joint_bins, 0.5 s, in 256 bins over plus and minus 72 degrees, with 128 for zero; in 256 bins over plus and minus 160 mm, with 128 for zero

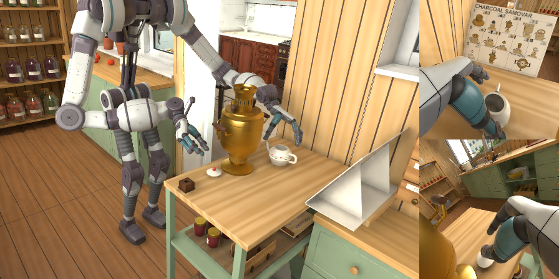R joints 22 29 -53 117 -38 -86 146, 586 -98 104, 78 27 -57, 33 -94 0, 14, tips 21 34 153, 23 82 155, 9 54 93. L joints 32 39 -28 95 32 -44 67, 764 245 106, 25 -57 -78, -91 -41 1, 119, tips 21 14 152, 34 -130 153, 9 -130 154. Torso joints 540. Base. Camera 1365 -956 708, -59 68 -43, 74 67 5

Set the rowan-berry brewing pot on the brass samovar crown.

128 128 128 128 128 128 128 28 128 128 128 128 128 128 128 128 128 129 128 127 126 129 129 126 255 128 128 128 128 128 128 128 128 128 128 128 128 128
